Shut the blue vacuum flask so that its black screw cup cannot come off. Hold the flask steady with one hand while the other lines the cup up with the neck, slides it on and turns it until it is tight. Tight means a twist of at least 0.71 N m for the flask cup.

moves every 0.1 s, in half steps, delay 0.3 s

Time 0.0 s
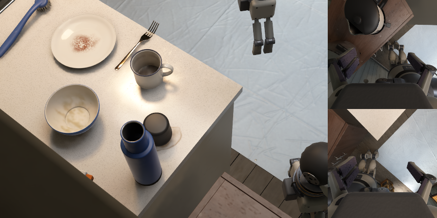C562 R535747430500600500488500599120e575720475 L548747320500600501488499599120e597720286

hold
R489506494498496505500 L486504508501502508500
R471516484495492513500 L465508520501504522500
R448532471489484525500 L437516535501508537500e488514492
R427544458484478533500e471536519 L410522549504512553500e470536481
R413550451483474540500e460554524 L394526558506516563500e458550475
R409550449482472543500e463558525 L389526560505516566500e459554477
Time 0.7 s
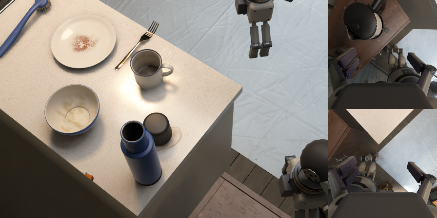C562 R529751426491600496482502598120e574722475 L541749324486599501491498600120e596721286

R412548450480472544500e474552525 L393524561506514567500e468548482
R412548450480472544500e478550525 L393522561506514567500e474540485
R411550448478472545500 L393522561507516569500e474538490
R411550448478472545500 L392522563506518567500e466540498
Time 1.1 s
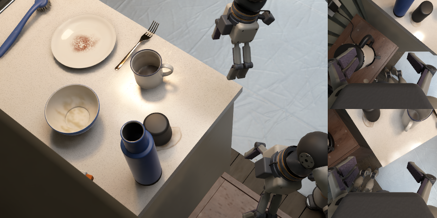C562 R513760417469594483465506594120e568730478 L521754334451587505502495600120e589728283

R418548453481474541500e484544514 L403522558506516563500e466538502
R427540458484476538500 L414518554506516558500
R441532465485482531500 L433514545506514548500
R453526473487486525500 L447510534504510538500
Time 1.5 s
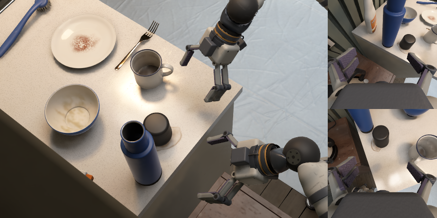C562 R493771405448576461444504583120e561742482 L496759348416552515515497599120e580738282

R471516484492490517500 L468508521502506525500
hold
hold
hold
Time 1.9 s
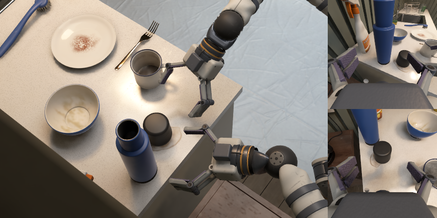C562 R483777399441563450435500576120e558747482 L485762355406528522523500597120e573745285

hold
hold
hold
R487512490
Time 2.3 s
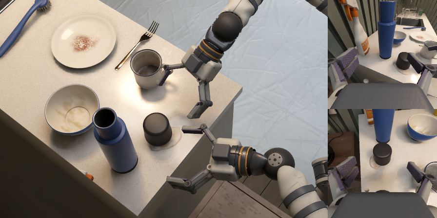C562 R483777399440562449435500576120e558747482 L484762355406526522523500597120e573746284

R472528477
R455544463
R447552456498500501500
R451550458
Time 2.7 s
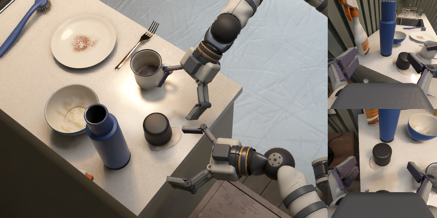C562 R481779398440562449435500576120e558748481 L485762355406526522523500597120e573746284

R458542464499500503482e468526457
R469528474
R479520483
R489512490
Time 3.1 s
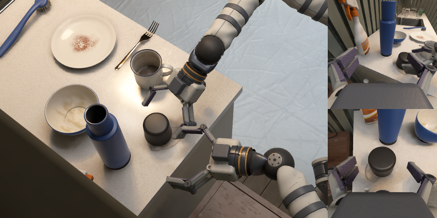C562 R471789390441562448435501576120e550751472 L484762355406526522523500597120e573746284

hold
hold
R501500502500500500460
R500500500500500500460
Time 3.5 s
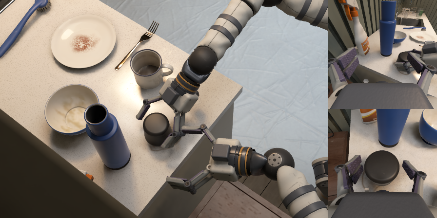C562 R467792386440561448435500576102e547754467 L484762355406526522523500597120e573746284

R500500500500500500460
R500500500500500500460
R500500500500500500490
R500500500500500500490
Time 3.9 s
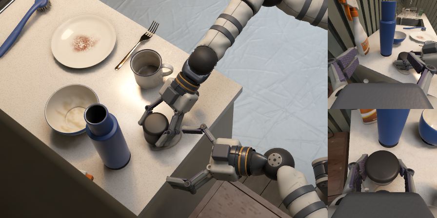C562 R468792386440561448435500576071e547754467 L484762355406526522523500597120e573746284

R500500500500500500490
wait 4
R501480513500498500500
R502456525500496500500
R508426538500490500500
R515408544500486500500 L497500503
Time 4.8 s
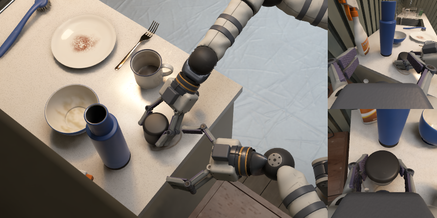C562 R468792386441561448434500576070e547754467 L484762355406526522523500597120e573746284

R528398538500480500500e522486530 L484502509
R537396529500476500500e515486519 L466502517
R542396525499476498500 L446506526
R544394520499476498500 L430506535
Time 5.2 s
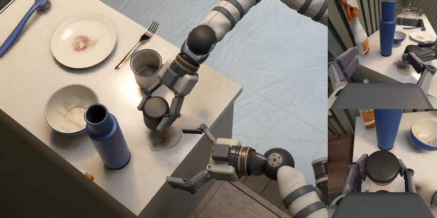C562 R469779393443561445430500571070e550751472 L484762355406526522523500597120e573746285

R546396510500474500500 L424506540
R548394499500474500500 L421508539
R550392489500476500500 L420512536
R549396482502478499500e497458453 L422520531
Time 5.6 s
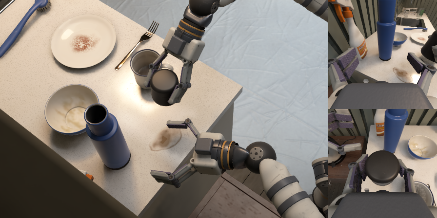C562 R479754400455561435418500557070e555744475 L471763361406526522523500597120e565747296

R545404482502480499500e500460450 L423526528501500502500
R538418483500482500500 L423532523
R531436486498486501500 L434532519
R522454490500490500500 L445528514501500502482
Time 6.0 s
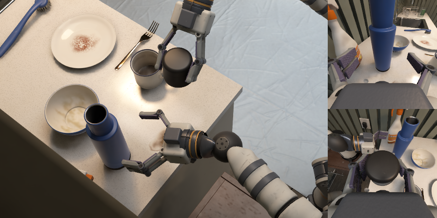C562 R488735398465561429410500544070e555738469 L457765368406527522523500597120e559749308

R513474494500494500500 L460520509
R505490496 L472512506
L485506505
hold
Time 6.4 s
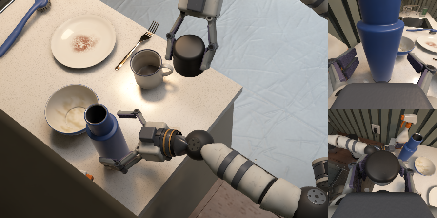C562 R495721396473561426406500534070e556731461 L443772372406526523524500597120e554756322

hold
L499500498500498500460
L500500500500498500460
L500500500500500500460
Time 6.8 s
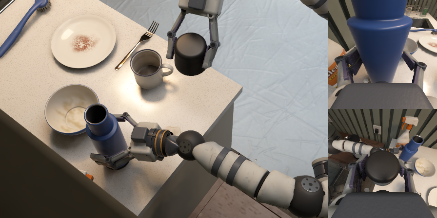C562 R495720395474561426406500533070e556730459 L439773373406526523524500597102e553759328

L500500500500500500460
L500500500500500500490
L500500500500500500490
L500500500500500500490
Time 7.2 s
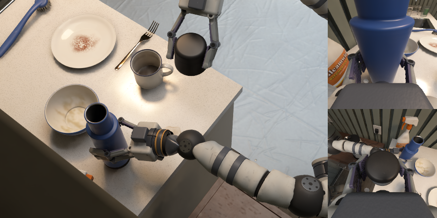C562 R495720395474561426406500533070e556730459 L439773372406526522523500597072e553758329

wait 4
L503488501
L511476504500502500500
L535472515500506500500
L561480528500510500500e512472442
L581488538500516500500e512478433
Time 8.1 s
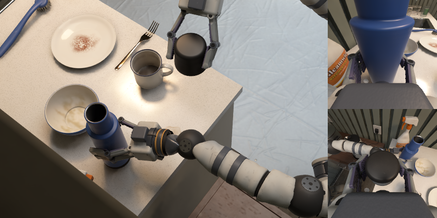C562 R495720395474561426406500533070e556730459 L439771373406526523523500597072e553757328

L591496543500518500500
L595500545502520499500
L595500547501520497500
L595500547499520498500
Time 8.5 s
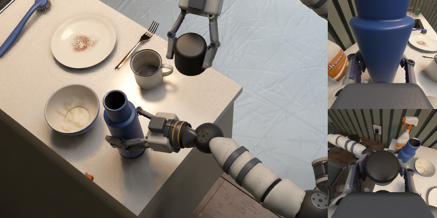C562 R495720395474561426406500533070e556730459 L455769380408525531532500595072e556752315

L595500545500518500500
L592500544500518500500
L585500543499518498500
R500504500 L571500536499516498500
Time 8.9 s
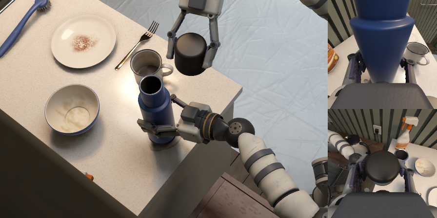C562 R495720395474561425406500533070e556730459 L475769389413525542544500590072e558750307

R501510502 L559500529500512500500
R501514502 L541500519500508500500
R501514502 L525498513500506500500
hold
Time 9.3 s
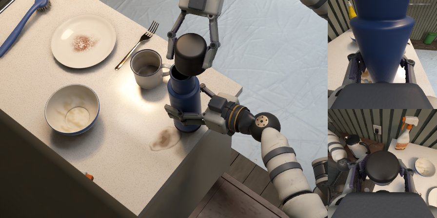C562 R495721395474561426406500533070e556731460 L490769397418526551553500585072e560749304

L503498503
R500500500499500498500
hold
hold
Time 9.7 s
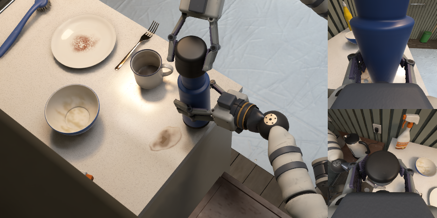C562 R495723395474561426406500533070e556732462 L493769399419526553555500583072e560749304

R502502499
R501504497
R501506497
R501508497
R500508500
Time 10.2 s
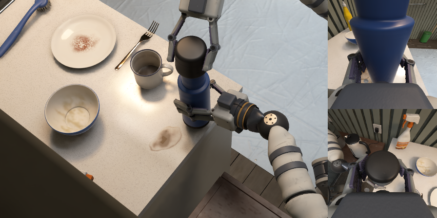C562 R495723395474561425406501533070e556732462 L493769399419526553555500583072e560749304

R501508502
R500508500
R502508499
R500506500
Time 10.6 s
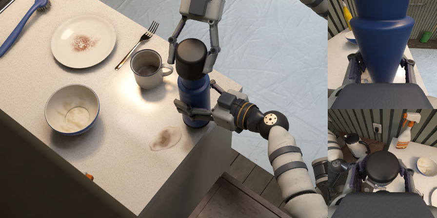C562 R495725395474561425406501533070e556733464 L493769399419526553555500583072e560749304

hold
hold
hold
R502510499500496500500
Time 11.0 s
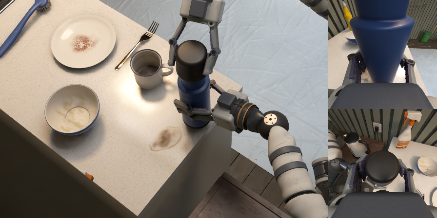C562 R495726395474561425406501533070e555734465 L493769399419526553555500583072e560749304

R503520501500490500500
R503532501499486498500
R502536499500482500500
R502534499500484500500
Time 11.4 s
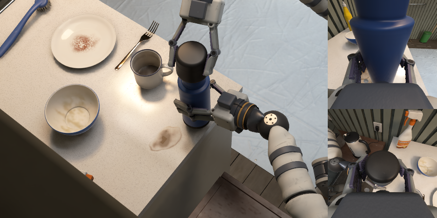C562 R495729395476561425405501530070e555735465 L493769399419526553555500583072e560749304

R503530501502486499500
R503522501502490499500
R502514499
R500508500500512500500
